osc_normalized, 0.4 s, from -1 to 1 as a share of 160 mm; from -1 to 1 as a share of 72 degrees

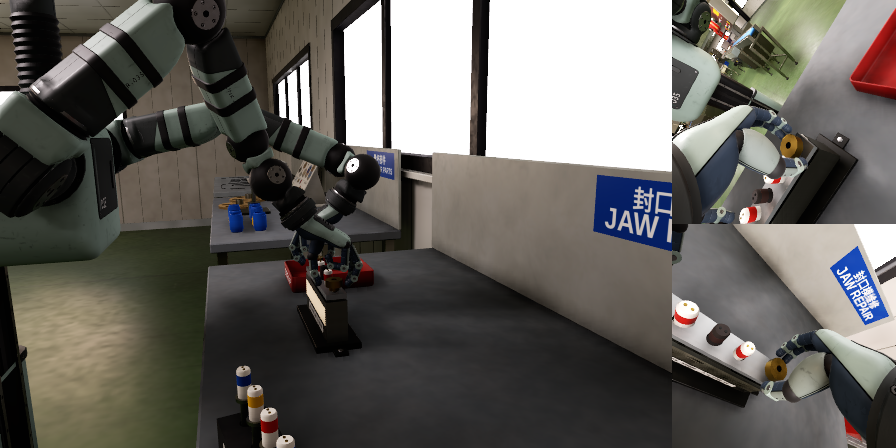R 495 -80 980, 0 0 -100, 97 -24 0, 39, tips 13 14 105, 20 65 106, 5 65 105, -8 34 55. L 494 83 977, -1 0 -100, 97 -23 -1, 39, tips 13 -13 104, 20 -65 105, 5 -65 105, -8 -34 55. Base. Camera 320 -897 1231, 21 96 -18, 97 -22 -3

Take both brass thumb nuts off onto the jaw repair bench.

[0.000, 0.000, 0.000, 0.000, 0.000, 0.000, 0.35, -0.001, 0.046, 0.000, 0.000, -0.052, 0.000, 0.000, -0.045, 0.000, 0.000, 0.000, 0.000, 0.000, 0.000, 0.000, 0.000, 0.000, 0.000, 0.30, 0.001, -0.039, 0.000, 0.000, 0.040, 0.000, 0.000, 0.032, -0.001, 0.000, 0.000, 0.000, 0.000, 0.000, 0.000]
